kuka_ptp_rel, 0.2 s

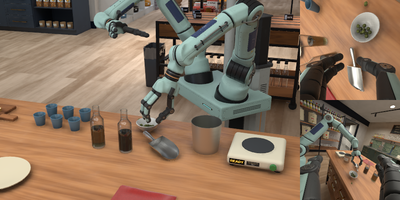R joints -10 24 -14 96 33 110 -76, 541 -25 350, -15 99 -7, 97 16 20, 152, tips 0 -92 177, 15 90 178, -15 90 178. L joints 33 16 20 102 -32 42 -14, 632 418 105, 42 -8 -90, -91 -6 -42, 36, tips 0 30 176, 15 -29 178, -15 -28 178. Torso joints 462. Camera 1265 1777 804, -38 -84 -38, -91 42 -2

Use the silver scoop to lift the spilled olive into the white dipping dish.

L: GRIP(35.8)
